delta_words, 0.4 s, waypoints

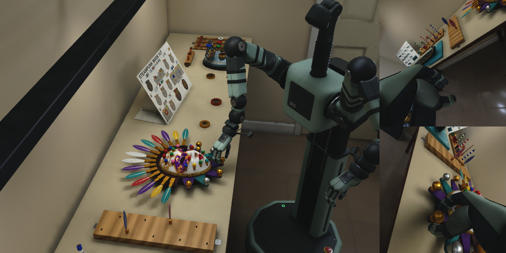R 126 1184 1374, 0 100 0, -73 0 -69, 37, tips 13 15 104, 20 64 105, 6 64 105, -8 34 55. L 471 1010 964, 0 100 0, 95 0 33, 27, tips 13 -20 104, 18 -58 105, 3 -59 105, -10 -59 102. Base. Camera 1249, -1 59 81, 100 1 0

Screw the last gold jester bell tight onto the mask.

R left 2 ccw 41 open 1t500499500i500500500m500500500r500500500 L down 1 tipaway 0 close 1t500500500i500500500m500500500r500500501 B500500500
